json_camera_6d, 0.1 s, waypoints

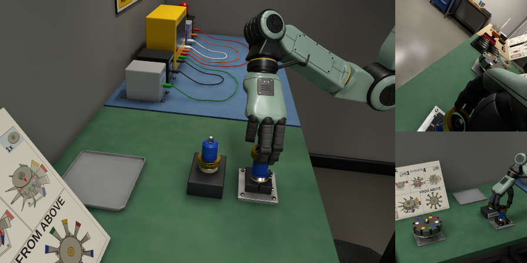R 147 39 748, -5 86 51, -4 51 -86, 46, tips 20 23 149, 31 88 150, 8 88 150, -13 51 67. Camera 517, 6 -86 -51
{"arm": {"position": [0.147, 0.039, 0.748], "rotation": [0.998, 0.067, -0.010, -0.043, 0.508, -0.860], "gripper": 0.046, "thumb": [0.020, 0.023, 0.149], "index": [0.031, 0.088, 0.150], "middle": [0.008, 0.088, 0.150], "ring": [-0.013, 0.051, 0.067]}}

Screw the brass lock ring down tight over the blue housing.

{"arm": {"position": [0.146, 0.048, 0.753], "rotation": [0.997, 0.074, -0.012, -0.048, 0.508, -0.860], "gripper": 0.032, "thumb": [0.020, 0.038, 0.146], "index": [0.030, 0.080, 0.149], "middle": [0.008, 0.081, 0.148], "ring": [-0.013, 0.051, 0.067]}}
